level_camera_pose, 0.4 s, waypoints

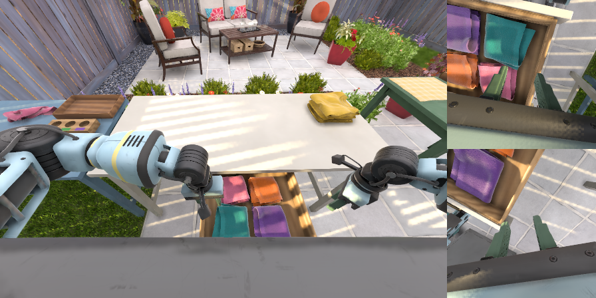R 366 502 176, -13 99 -6, 70 13 70, 39. L -43 502 174, 14 99 -8, -99 14 0, 46. Base. Head 0 52. Camera 1360, 0 78 62, 100 0 0
R591625294487599494570513570039 L489625294514599492401514500046 B500500500 E500500

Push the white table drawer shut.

L471625294527596497404527499046 E501500
